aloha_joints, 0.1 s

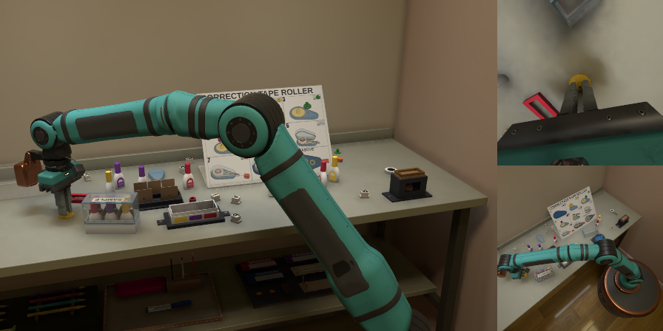R joints -33 31 71 0 78 0, 817 483 22, 0 0 -100, -54 84 0, 11. Camera -516 823 661, 76 -54 -37, -58 -81 -1
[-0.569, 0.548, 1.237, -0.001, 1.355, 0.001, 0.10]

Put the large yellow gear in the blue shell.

[-0.567, 0.535, 1.201, -0.001, 1.403, 0.000, 0.00]
